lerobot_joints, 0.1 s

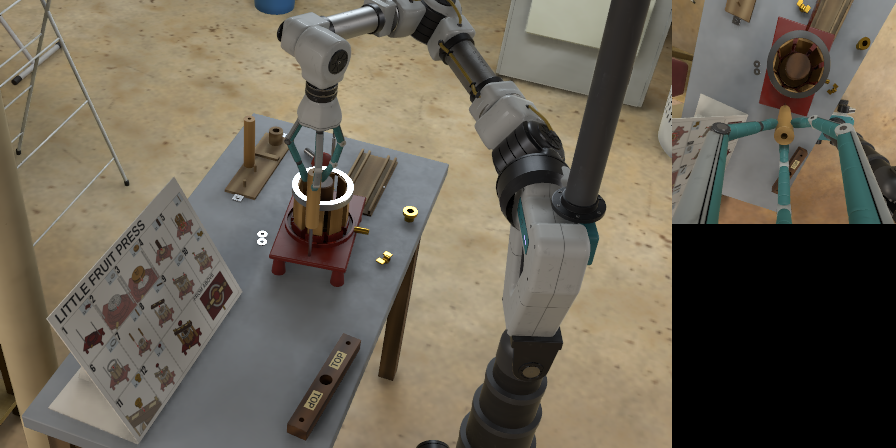R joints 125 62 -106 110 -73 97 70, 435 -254 269, 1 -1 -100, -92 40 -1, 22, tips 0 -17 199, 16 9 199, -15 9 199. Torso joints 336. Base. Camera 417 1144 1378, -2 -75 -66, -100 -4 7
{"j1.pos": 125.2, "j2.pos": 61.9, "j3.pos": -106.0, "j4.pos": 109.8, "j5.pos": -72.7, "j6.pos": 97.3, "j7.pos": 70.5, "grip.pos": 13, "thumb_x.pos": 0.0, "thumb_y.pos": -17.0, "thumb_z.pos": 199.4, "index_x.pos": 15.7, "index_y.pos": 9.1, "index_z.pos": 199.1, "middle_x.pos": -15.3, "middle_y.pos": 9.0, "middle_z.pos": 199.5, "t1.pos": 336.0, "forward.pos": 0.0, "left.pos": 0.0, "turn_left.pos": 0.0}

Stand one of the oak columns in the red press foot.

{"j1.pos": 120.7, "j2.pos": 63.4, "j3.pos": -108.5, "j4.pos": 112.9, "j5.pos": -77.2, "j6.pos": 91.4, "j7.pos": 71.3, "grip.pos": 4, "thumb_x.pos": 0.0, "thumb_y.pos": -6.8, "thumb_z.pos": 196.6, "index_x.pos": 0.9, "index_y.pos": 2.0, "index_z.pos": 194.1, "middle_x.pos": -0.5, "middle_y.pos": 0.7, "middle_z.pos": 193.6, "t1.pos": 336.6, "forward.pos": 0.1, "left.pos": -0.1, "turn_left.pos": 0.0}
